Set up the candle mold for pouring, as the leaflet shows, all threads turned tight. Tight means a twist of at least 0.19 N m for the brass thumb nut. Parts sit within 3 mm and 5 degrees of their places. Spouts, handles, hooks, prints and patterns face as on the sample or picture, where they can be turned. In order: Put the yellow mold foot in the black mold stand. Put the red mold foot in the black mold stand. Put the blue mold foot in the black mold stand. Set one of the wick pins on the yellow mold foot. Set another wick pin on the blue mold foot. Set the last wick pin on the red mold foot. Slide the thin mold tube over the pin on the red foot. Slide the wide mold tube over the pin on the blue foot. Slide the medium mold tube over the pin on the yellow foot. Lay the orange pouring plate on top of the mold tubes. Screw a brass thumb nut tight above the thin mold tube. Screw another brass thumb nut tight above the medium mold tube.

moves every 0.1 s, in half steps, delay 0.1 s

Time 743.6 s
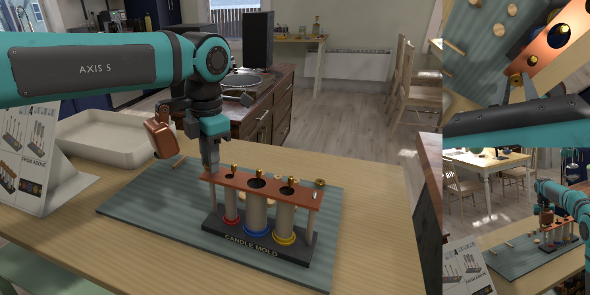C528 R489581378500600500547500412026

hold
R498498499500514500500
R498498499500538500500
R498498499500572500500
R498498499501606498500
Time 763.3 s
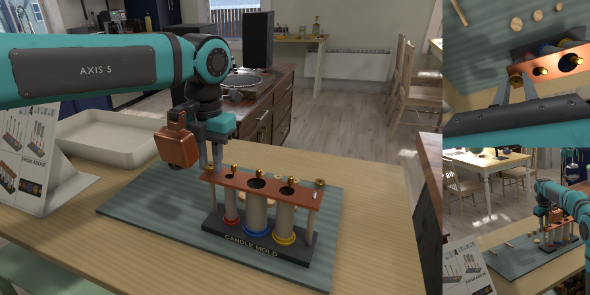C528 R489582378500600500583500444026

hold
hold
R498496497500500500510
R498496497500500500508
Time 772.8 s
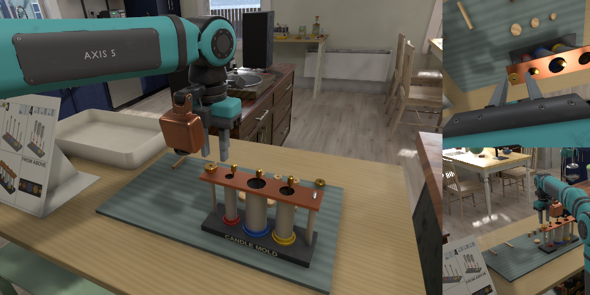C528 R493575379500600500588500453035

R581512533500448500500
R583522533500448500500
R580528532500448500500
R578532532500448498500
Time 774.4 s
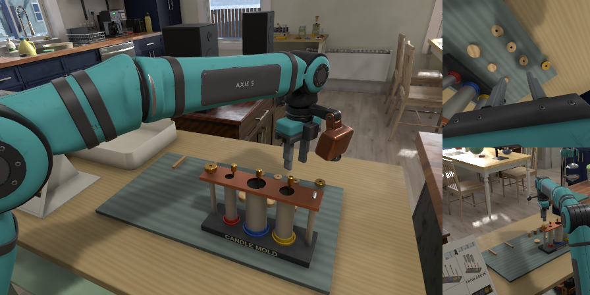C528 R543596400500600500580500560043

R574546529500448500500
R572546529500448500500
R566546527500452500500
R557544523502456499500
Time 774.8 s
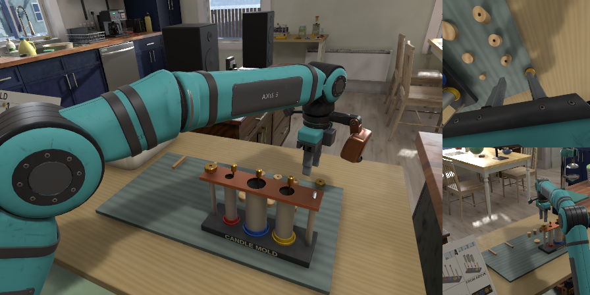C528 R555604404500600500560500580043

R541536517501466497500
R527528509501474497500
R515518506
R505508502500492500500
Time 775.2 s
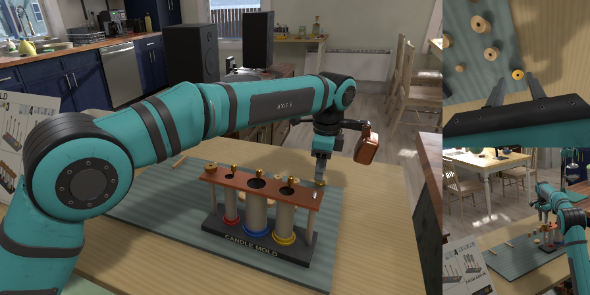C528 R562610407500600500544500590043

R500502500500496500500
hold
hold
hold
R499504498
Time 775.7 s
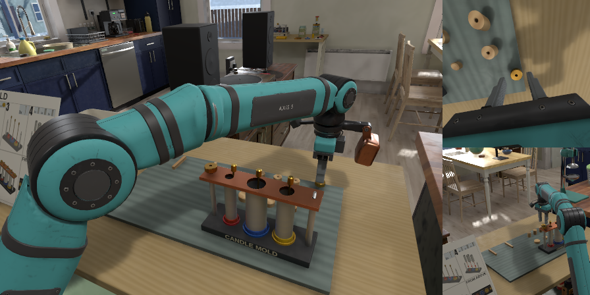C528 R563611408500600500541500591043

R499512498
R499524498
R497530499
R497528499
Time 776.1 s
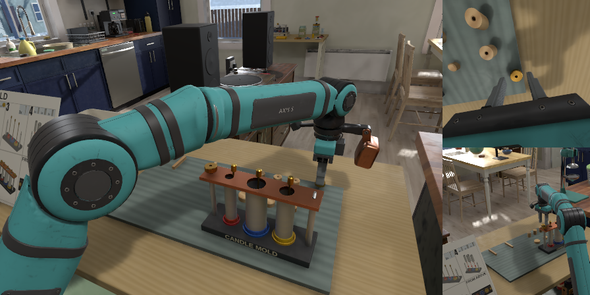C528 R563614407500600500541500591043

R497522499
R497512499
hold
hold
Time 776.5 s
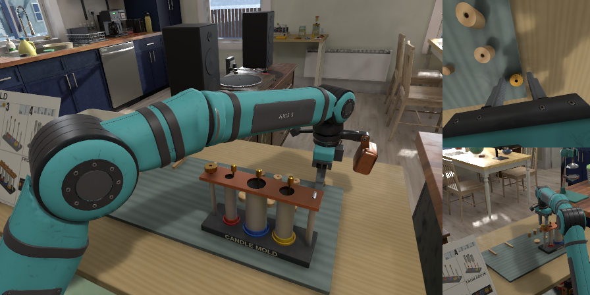C528 R563618407500600500541500591043

R497498499500500500473
hold
hold
hold
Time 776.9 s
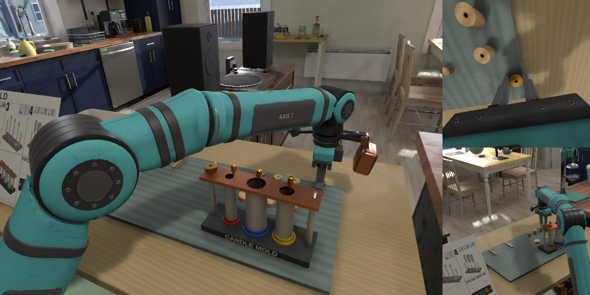C528 R563618407500600500541500591026

R500496500
R499488498
R498476496500496500500
R493460490500486500500
R489446481500474500500
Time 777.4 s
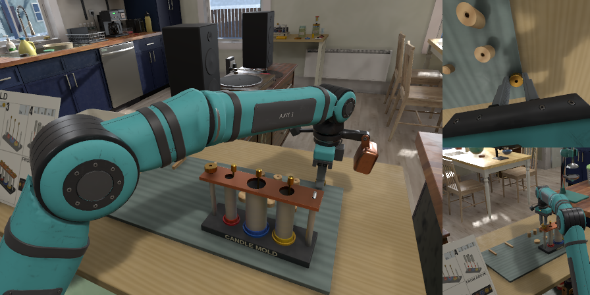C528 R563617407500600500540500591026

R484438468500462500500
R479436457502454499500
R474436445500450500500
R471438442500448500500
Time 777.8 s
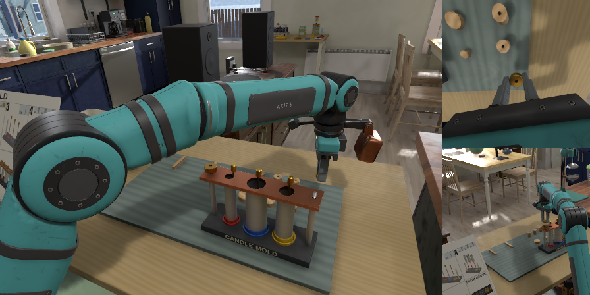C528 R561608403500600500522500598026

R470440438500448500500
R471442437500448500500
R469446435500448500500
R470446433500448500500
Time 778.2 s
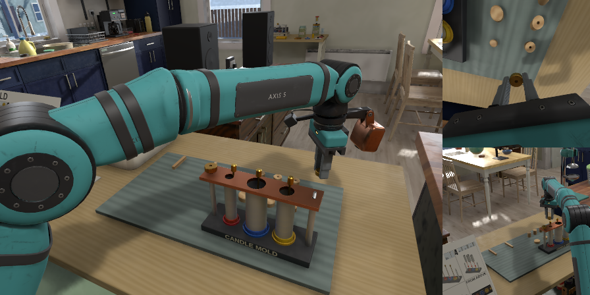C528 R557599393500600500493500600026

R469448432500448500500
R469448434500448500500
R467448432500448500500
R467450433500448500500
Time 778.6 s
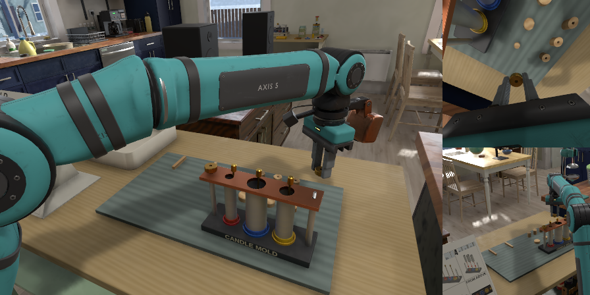C528 R552591383500600500466500594026

R468450431500448500500
R467452432500448500500
R469452431498448499500
R468452430498448499500
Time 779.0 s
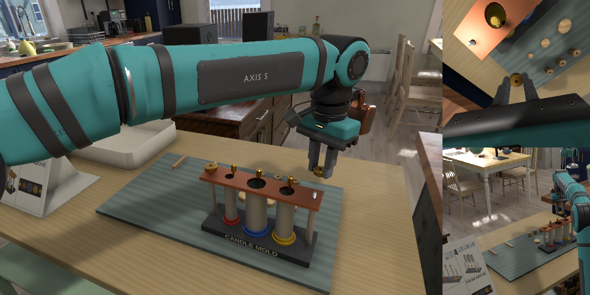C528 R547584373500600500441500580026

R466454430500448500500
R466458431500450500500
R468464434500454500500
R473472442500460500500
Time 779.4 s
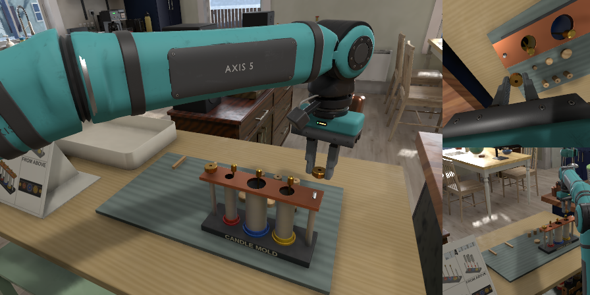C528 R543578362500600500421500561026

R479484456500468500500
R486494471500478500500
hold
R494502492500494500500
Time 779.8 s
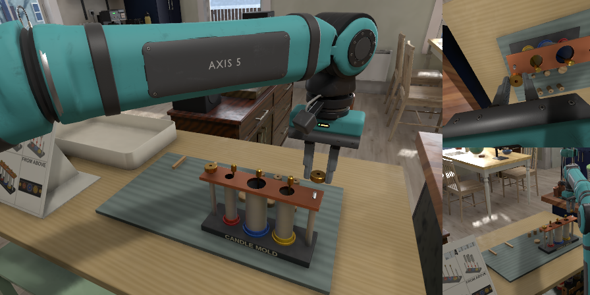C528 R540576355500600500411500546026

hold
hold
hold
hold
R494498492
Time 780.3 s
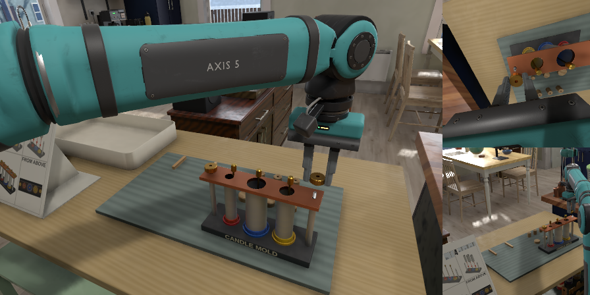C528 R539576354500600500411500545026

R490500485
R488506481
R489512483
R492516488
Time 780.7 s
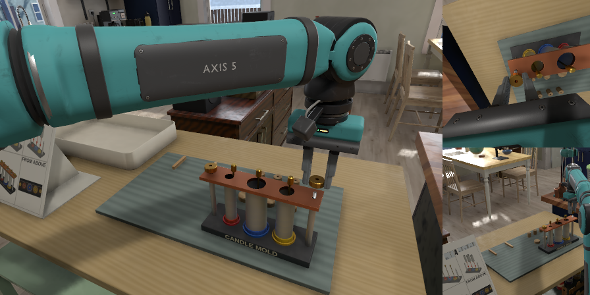C528 R538577353500600500411500545026

R496516493
R498516496
R496516497
R496512497
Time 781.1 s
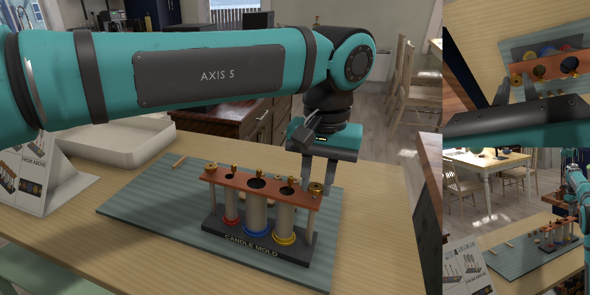C528 R538580352500600500411500545026

hold
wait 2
R497498499499504498500
R497498499499524498500
R497498499499550498500
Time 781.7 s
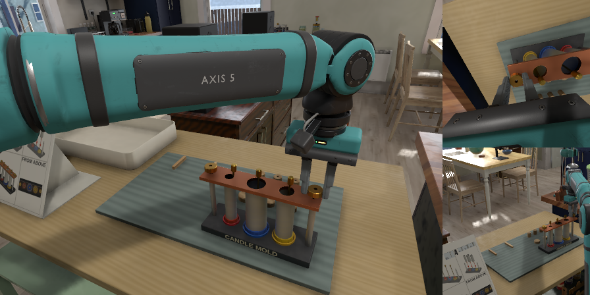C528 R538581352500600500411500546026

R497498499500586500500
R499498498500616500500
R499498498500634500500
R499498499499644499500
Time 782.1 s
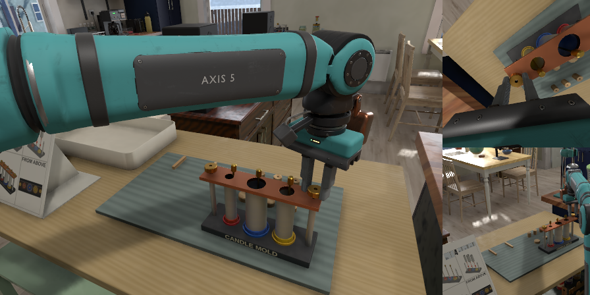C528 R538581352500600500440500580026

R498498499500646500500
R498498499500646500500
R498498498500646500500
R498498498500646500500
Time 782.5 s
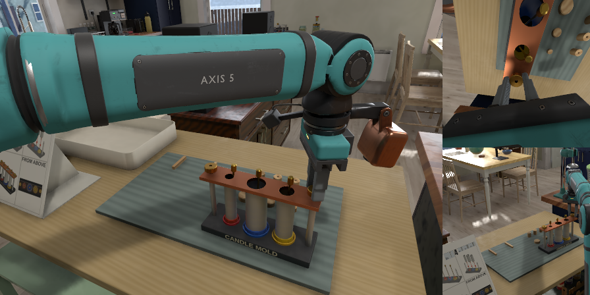C528 R538581352500600500514500599026

R500498498500646500500
R499498498500646500500
R499498498500646500500
R499498499500648500500
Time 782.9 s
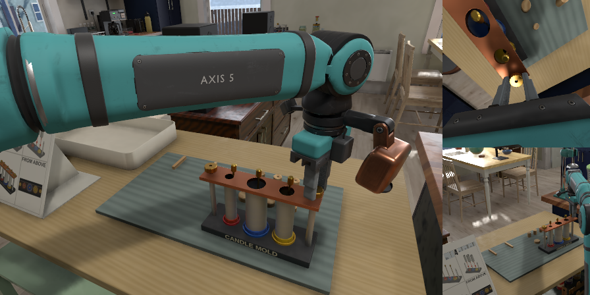C528 R538581352500600500580500560026

R499498497500648500500
R499498497500648500500
R498498498500646500500
R498498498500642500500
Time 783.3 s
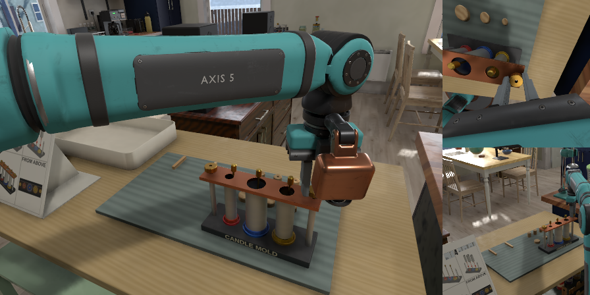C528 R538581352500600500599500484026

R497498497500626500500
R498498496500604500500
R498498497500568500500
hold
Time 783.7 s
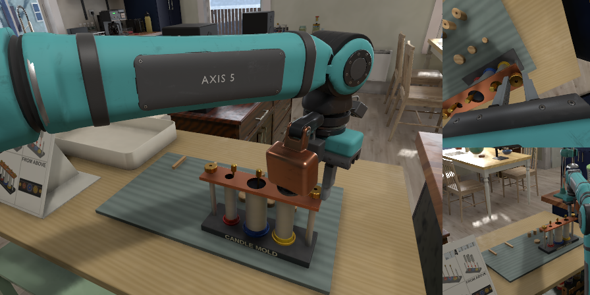C528 R538581352500600500568500427026

hold
hold
hold
hold
R497498498500500500510
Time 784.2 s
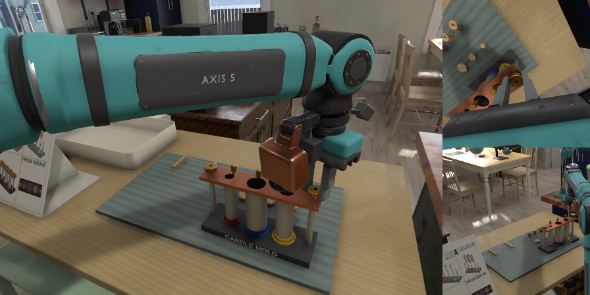C528 R538581352500600500560500420026

R497498498500500500509
hold
hold
hold
hold
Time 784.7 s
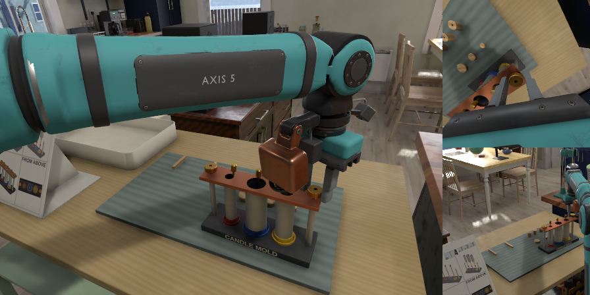C528 R538581352500600500560500420035

R498496499501486498500
R498496499501462498500
R498496499500428500500
R497496500500392500500
R497498500500368500500
